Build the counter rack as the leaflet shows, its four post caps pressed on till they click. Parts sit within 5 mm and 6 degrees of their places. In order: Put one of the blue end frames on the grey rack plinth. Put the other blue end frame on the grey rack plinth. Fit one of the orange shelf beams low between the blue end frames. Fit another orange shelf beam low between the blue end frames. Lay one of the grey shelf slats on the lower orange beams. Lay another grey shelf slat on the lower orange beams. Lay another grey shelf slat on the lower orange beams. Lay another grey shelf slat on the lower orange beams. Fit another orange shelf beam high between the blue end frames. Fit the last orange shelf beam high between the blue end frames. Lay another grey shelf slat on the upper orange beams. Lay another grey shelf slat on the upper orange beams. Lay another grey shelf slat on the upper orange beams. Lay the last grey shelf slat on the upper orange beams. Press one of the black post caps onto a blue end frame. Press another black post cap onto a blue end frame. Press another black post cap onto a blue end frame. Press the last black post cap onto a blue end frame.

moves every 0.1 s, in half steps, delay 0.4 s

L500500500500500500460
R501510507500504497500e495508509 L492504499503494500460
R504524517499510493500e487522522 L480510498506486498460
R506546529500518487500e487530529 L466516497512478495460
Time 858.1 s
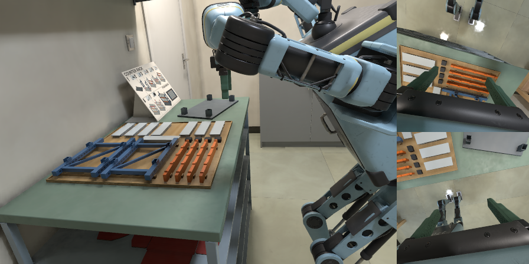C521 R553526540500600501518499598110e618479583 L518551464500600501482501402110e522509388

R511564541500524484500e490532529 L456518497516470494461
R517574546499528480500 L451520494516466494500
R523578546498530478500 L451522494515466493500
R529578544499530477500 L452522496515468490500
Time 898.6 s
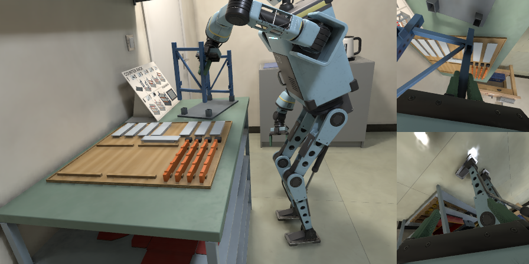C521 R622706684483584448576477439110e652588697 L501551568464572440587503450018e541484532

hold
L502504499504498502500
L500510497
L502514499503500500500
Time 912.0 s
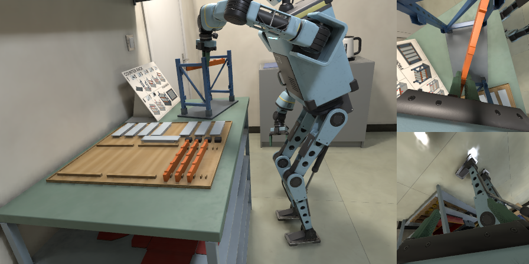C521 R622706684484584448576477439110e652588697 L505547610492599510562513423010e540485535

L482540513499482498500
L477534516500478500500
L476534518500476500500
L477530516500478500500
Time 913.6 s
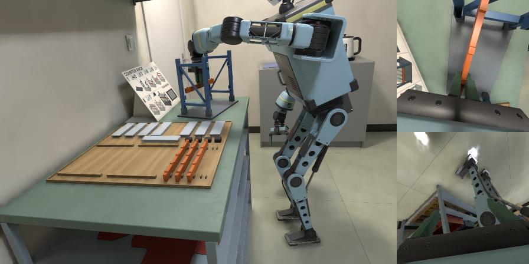C521 R622706684484584448576477439110e651588697 L493574617500600501582500443010e537505555

L482498510500486500500
L489498509500490500500
hold
hold
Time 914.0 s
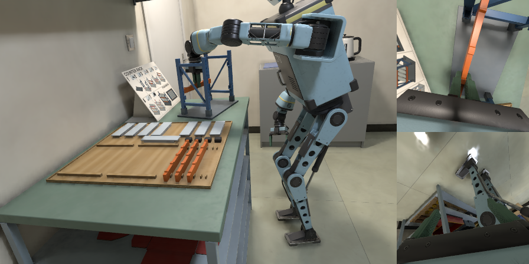C521 R622706684484584448576477439110e651588697 L490574618500600501583500444010e537506558

hold
L498504501
L498512501502500499500
L500520500
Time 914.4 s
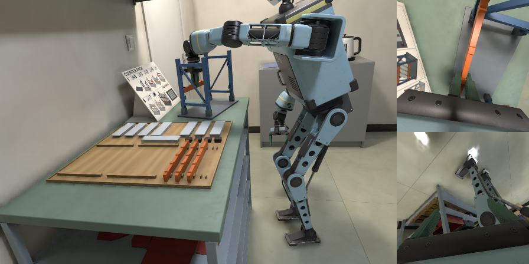C521 R622706684484584448576477439110e651588697 L488574619500600500586500450010e538508561

L500524500
L500526500
L500524500
L500514500
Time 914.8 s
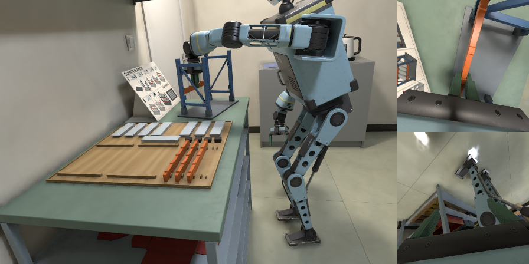C521 R622706684484584448576477439110e651588697 L488576619501600501586500450010e537510561

hold
hold
L500500500500500500514
hold
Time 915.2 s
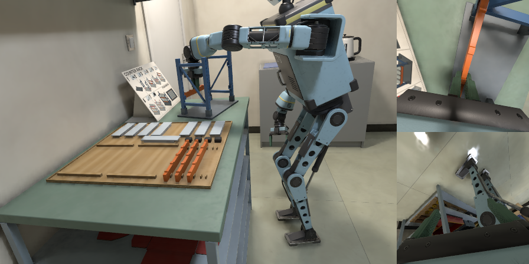C521 R622706684484584448576477439110e651588697 L488581619501600501586500450010e537512562

hold
hold
hold
hold
L500474500
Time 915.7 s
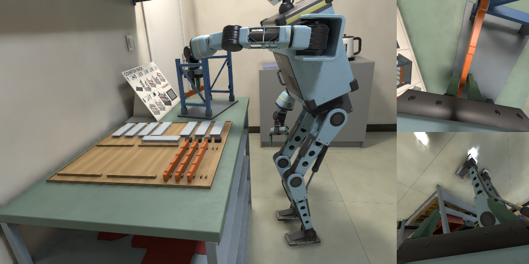C521 R622706684484584448576477439110e651588697 L488581619501600501586500450024e537512562

L502448499500500500503
L506434492500498500500
L517436480e498446470
L532450457500496500500
L550470438
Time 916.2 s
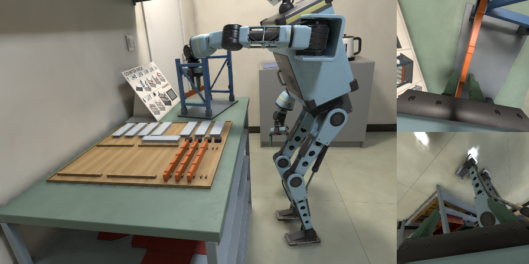C521 R622706684484584448576477439110e651588697 L488578619501600501586500450024e537511561

L561482423499496498500
L565490419499494498500
L569496417499494498500
L570498415500494497500
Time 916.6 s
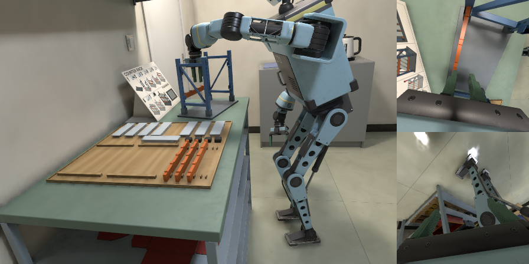C521 R622706684484584448576477439110e651588697 L495565611500600501587500452027e537497548

L567500415e527470407
L565502412499496498500
L559504409499494498500
L552504407500494500500
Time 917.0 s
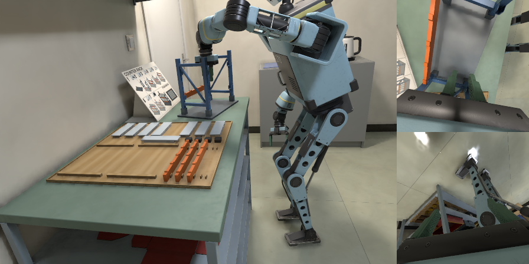C521 R622706684483584448576477439110e652588697 L510563593500600501589500455027e540489525

L542508400499494498500
L531508396499496498500e548508408
L517512395499496498500e552512412
L507514396499496498500e554520415
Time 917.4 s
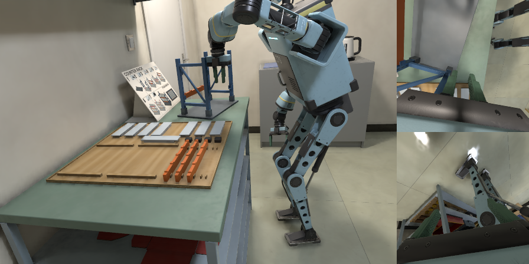C521 R622706684483584448576477439110e652588697 L522564577500600501591500458027e545485510

L494516396499494498500e552528425
L481516399e551544426
L472518401500496500500e546554436
L466520400500494500500e544544447
